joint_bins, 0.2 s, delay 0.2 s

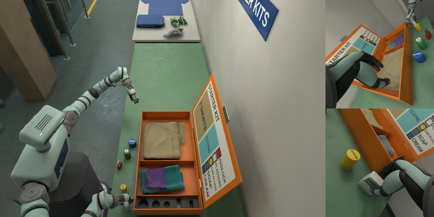R joints 99 81 -95 133 65 -57 86, 480 -178 61, 1 1 -100, 92 38 2, 28, tips 13 19 104, 18 60 105, 3 59 105. L joints 31 76 23 92 143 -107 0, 490 418 242, 16 -20 -97, -62 74 -26, 32, tips 13 -17 104, 18 -62 105, 3 -62 105. Torso joints 161. Base. Camera 677 -549 1238, 1 67 -74, 100 0 0

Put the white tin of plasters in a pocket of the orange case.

128 128 128 128 128 128 128 50 128 130 128 128 125 128 128 125 128 128 128 128 128 128 128 128 102 128 128 128 128 128 128 128 128 128 128 128 128 128
